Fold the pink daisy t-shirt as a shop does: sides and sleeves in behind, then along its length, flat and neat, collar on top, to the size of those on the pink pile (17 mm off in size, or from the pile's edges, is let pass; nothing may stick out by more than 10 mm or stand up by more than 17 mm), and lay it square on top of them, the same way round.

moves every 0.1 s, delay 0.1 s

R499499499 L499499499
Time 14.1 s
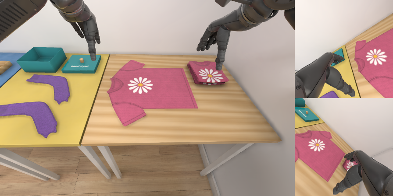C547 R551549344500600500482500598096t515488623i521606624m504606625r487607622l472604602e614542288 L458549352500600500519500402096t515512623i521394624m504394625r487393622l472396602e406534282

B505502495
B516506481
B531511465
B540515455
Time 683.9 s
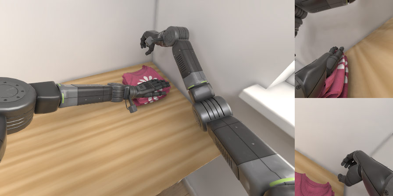C547 R499577409471589536456454577028t515525624i521568625m504569625r487569622l472571609e553579309 L511621362540588524424547456031t555396574i527353590m504346601r482354596l460377585e426553292

hold
L499508498i500502503m500502503r500502503
hold
Lm499503503l500501501
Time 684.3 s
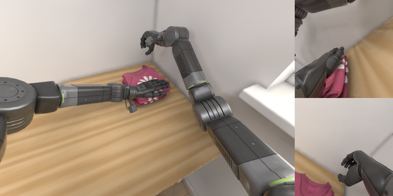C547 R499577409471589536456454577028t515525624i521568625m504569625r487569622l472571609e553579309 L511621362540588524424547456031t555396574i527356596m504345601r482354597l460377585e426553292

Li500502502
Li500502502m500503503
Lt501500500i500502502r500502502
hold
Lr500502502
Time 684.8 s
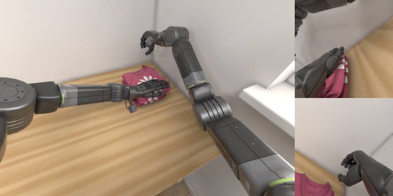C547 R499577409471589536456454577028t515525624i521568625m504569625r487569622l472571609e553579309 L511621362540588524424547456030t556397574i527356596m504346601r482355597l460377585e426553292

Lr500503502
Lm500503504
Lt499500500
hold
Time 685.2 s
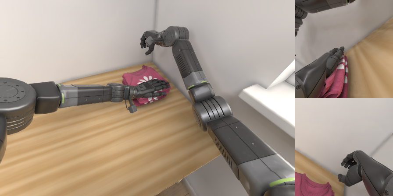C547 R499577409471589536456454577028t515525624i521568625m504569625r487569622l472571609e553579309 L511621362540588525424547456030t556396574i527357597m504346602r482355597l460377585e426553292

Lr500502503l501501501
L499507498i500501502
L499506497
Lt499500500
L499505496t499499500i500502502l500500501
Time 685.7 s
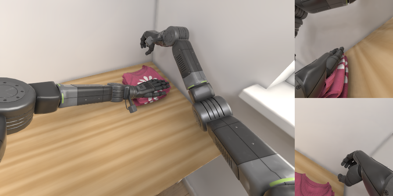C547 R499577409471589536456454577028t515525624i521568625m504569625r487569622l472571609e553579309 L511620362540588525424547456030t555396574i527356597m504346602r482355597l461377585e425553292

L499505495t498499500i500501501m500504503
L499505494t498499500i500501501
L500505494t498499500m501503503r500502503l500500499
L500504493
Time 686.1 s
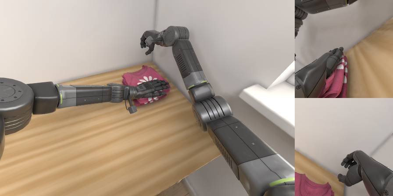C547 R499577408471589536456454577028t515525624i521568625m504569625r487569622l472571609e553579309 L511620361540588524424547456028t553395574i527357597m504347602r482355597l460377585e425553291

Lt499500500r501503503
L499505494t498500500
Lt499500500i500501501
L499504495499500500500t502501500m502502503r502502503l499499497
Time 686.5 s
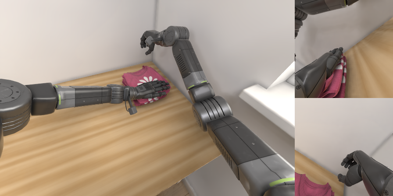C547 R499577408471589536456454577028t515525624i521568625m504569625r487569622l472571609e553579309 L511620360540588525424547455028t551395574i527357597m503347602r481355597l460378586e423554291

Li500501500
Lm503503503l500498496
Lr502503503l500499497
Lt499500500m503503503l500498496
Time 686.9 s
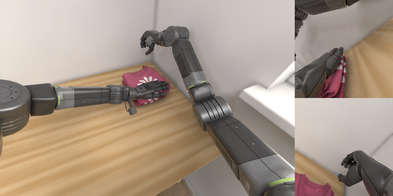C547 R499577408471589536456454577028t515525624i521568625m504569625r487569622l472571609e553579309 L511620359541588525424547455028t553396574i527358598m504347602r482355598l460377585e423554291

L500504497i500499500l499498495
L500499499500500500500t498499500l499497494
L500500498t498499500i500499500m503503503l499496492
L500503497t499499500l499496491
